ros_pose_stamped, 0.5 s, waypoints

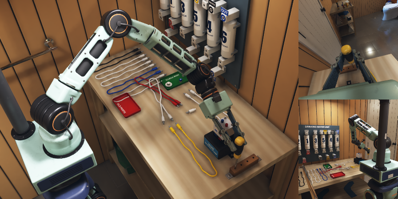R 552 -318 1028, -1 -83 -55, -100 1 0, 32. Base. Camera -28 -877 2037, 30 64 -70, 86 -50 -9
pose: {position: {x: 0.5524, y: -0.3178, z: 1.0278}, orientation: {x: 0.621, y: -0.625, z: 0.333, w: 0.336}}
gripper: {position: 0.0321}
base: {forward: 0.0000, left: 0.0000, turn_left: 0.000}

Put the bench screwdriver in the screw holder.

pose: {position: {x: 0.5530, y: -0.3185, z: 1.0197}, orientation: {x: 0.620, y: -0.626, z: 0.335, w: 0.334}}
gripper: {position: 0.0623}
base: {forward: -0.0001, left: 0.0001, turn_left: 0.000}
